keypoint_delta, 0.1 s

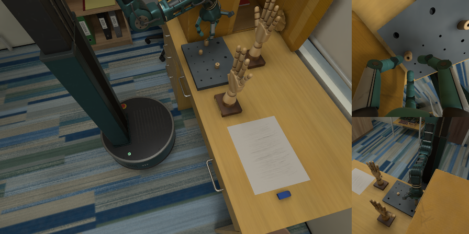R 136 665 837, -1 100 -1, -72 -1 -69, 38, tips 0 -28 153, 24 14 153, -24 14 153. Base. Camera 1512, -3 87 48, 100 3 0

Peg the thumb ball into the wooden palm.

R500519504497499500504500506i500500500m500500500 B500500500
